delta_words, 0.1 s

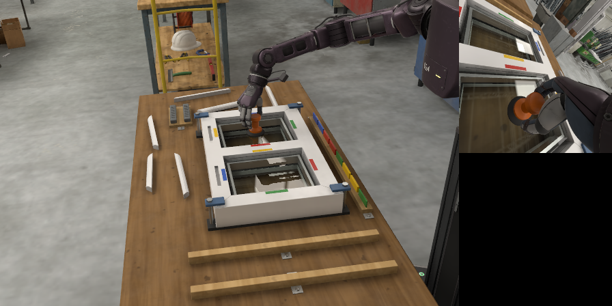R 38 736 1402, 4 100 4, -62 6 -78, 44, tips 13 11 104, 20 68 105, 6 67 105, -8 34 55, -18 33 48. Base. Camera 1675, -3 52 85, 100 5 0

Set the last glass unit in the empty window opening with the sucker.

R right 4 up 4 near 3 tipnear 2 tipleft 2 close 1t500500500i501500500m500501500r500500500l501500502 B500500500
